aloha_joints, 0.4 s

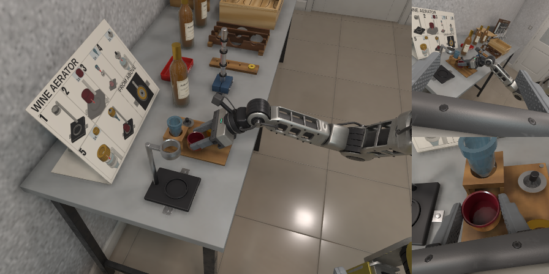R joints 3 33 12 100 -146 54 -1, 529 -429 52, 81 -4 -59, -5 -100 0, 52. L joints 37 51 -9 131 -70 52 -6, 370 95 394, 27 -96 -7, -94 -28 19, 110. Torso joints 412. Base. Camera 452 206 785, 5 -66 -75, -100 -6 -1
[0.652, 0.889, -0.157, 2.280, -1.220, 0.906, -0.106, 1.00, 0.057, 0.582, 0.201, 1.750, -2.540, 0.942, -0.018, 0.47, 0.412, 0.000, 0.000, 0.000]

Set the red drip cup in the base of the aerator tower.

[0.652, 0.889, -0.156, 2.279, -1.219, 0.906, -0.107, 1.00, 0.101, 0.547, 0.096, 1.859, -2.577, 1.023, 0.016, 0.45, 0.412, 0.000, 0.000, 0.000]
